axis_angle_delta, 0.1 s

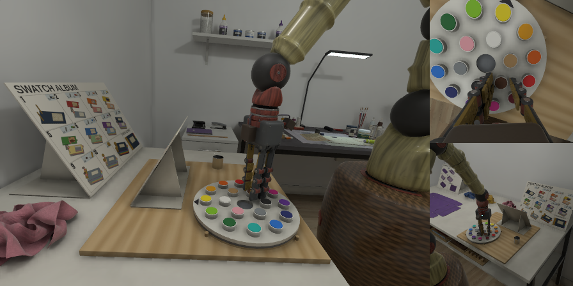R 406 224 52, 1 0 -100, 75 -66 1, 34. Base. Camera 334 701 299, 35 -89 -28, -92 -38 8

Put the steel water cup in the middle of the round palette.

position: 0.1 -0.1 1.2
base: 0.0 0.0 0.0
